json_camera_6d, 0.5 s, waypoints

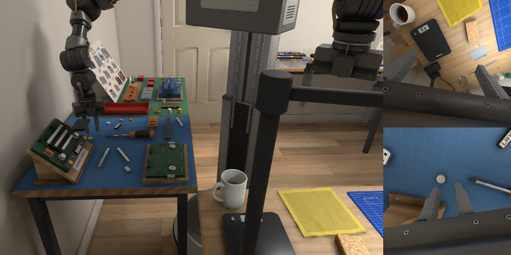R -404 7 1123, -2 88 47, 84 -24 48, 29. L 294 -41 572, -2 88 47, 81 29 -51, 110. Camera 590, 2 -88 -47
{"right": {"position": [-0.404, 0.007, 1.123], "rotation": [-0.537, -0.404, 0.741, 0.844, -0.238, 0.481], "gripper": 0.029}, "left": {"position": [0.294, -0.041, 0.572], "rotation": [0.587, -0.371, 0.720, 0.809, 0.286, -0.513], "gripper": 0.110}}

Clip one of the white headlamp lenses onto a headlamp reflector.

{"right": {"position": [-0.420, 0.012, 1.130], "rotation": [-0.540, -0.404, 0.739, 0.841, -0.235, 0.487], "gripper": 0.029}, "left": {"position": [0.295, -0.041, 0.572], "rotation": [0.588, -0.371, 0.719, 0.809, 0.286, -0.513], "gripper": 0.110}}
